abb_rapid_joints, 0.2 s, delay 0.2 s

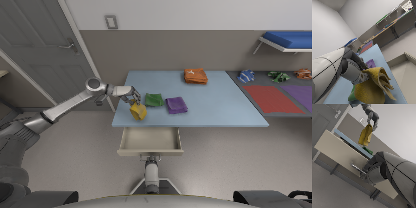R joints -1 16 -90 98 -74 -87 97, 293 36 681, 58 0 -81, 81 0 58, 0, tips 19 53 131, 23 63 135, 6 60 135, -11 67 131. L joints 36 55 -41 98 -64 49 119, 557 118 922, 7 -43 -90, -15 88 -44, 6, tips 16 -37 135, 27 -58 136, 6 -60 138, -11 -54 132. Torso joints 686. Base. Head 0 48. Camera 135 2 1382, 67 0 -75, 0 -100 0
T_ROB_R: MoveAbsJ [-1.4,15.9,-89.5,98.3,-74.4,-86.8,97.1], vmax, fine, tool0;
T_ROB_R: g_MoveTo 0.0;
T_ROB_R: Set_thumb [19.1,52.7,131.3];
T_ROB_R: Set_index [22.8,63.2,134.8];
T_ROB_R: Set_middle [6.4,60.4,134.7];
T_ROB_R: Set_ring [-10.9,66.6,131.2];
T_ROB_L: MoveAbsJ [36.4,55.4,-40.9,97.7,-63.6,48.7,118.5], vmax, fine, tool0;
T_ROB_L: g_MoveTo 5.8;
T_ROB_L: Set_thumb [16.3,-37.1,135.0];
T_ROB_L: Set_index [27.1,-58.2,136.3];
T_ROB_L: Set_middle [6.1,-60.0,137.5];
T_ROB_L: Set_ring [-11.4,-53.8,132.5];
Set_torso [685.7];
Set_base [0.0,0.0,0.0];
Set_head [-0.1,48.0];

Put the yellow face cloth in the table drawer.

T_ROB_R: MoveAbsJ [-2.8,15.9,-90.6,98.6,-76.3,-87.8,97.3], vmax, fine, tool0;
T_ROB_R: Set_thumb [23.1,82.6,112.3];
T_ROB_R: Set_index [21.4,41.6,125.6];
T_ROB_R: Set_middle [5.6,50.6,129.7];
T_ROB_R: Set_ring [-11.7,61.8,129.2];
T_ROB_L: MoveAbsJ [36.3,55.4,-40.9,97.9,-63.6,48.6,118.5], vmax, fine, tool0;
T_ROB_L: g_MoveTo 0.3;
T_ROB_L: Set_thumb [19.3,-60.8,126.8];
T_ROB_L: Set_index [22.7,-44.6,130.9];
T_ROB_L: Set_middle [5.8,-49.4,132.4];
T_ROB_L: Set_ring [-10.9,-51.5,131.3];
Set_base [0.2,0.2,0.0];
